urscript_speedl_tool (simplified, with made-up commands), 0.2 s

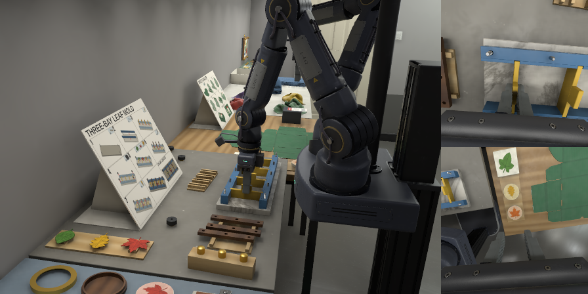R 319 258 1715, 0 100 0, 26 0 97, 34. L 96 515 1183, 0 100 0, 21 0 98, 7. Base. Camera 570, 1 31 95, 100 -3 0

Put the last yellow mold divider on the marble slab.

right: speedl(in_tool([0.000, 0.000, 0.000, 0.00, 0.00, 0.00]), a=5)
right: rq_move(177)
left: speedl(in_tool([0.000, 0.000, 0.000, 0.00, 0.00, 0.00]), a=5)
left: rq_move(203)
set_base([0.000, 0.000, 0.00])
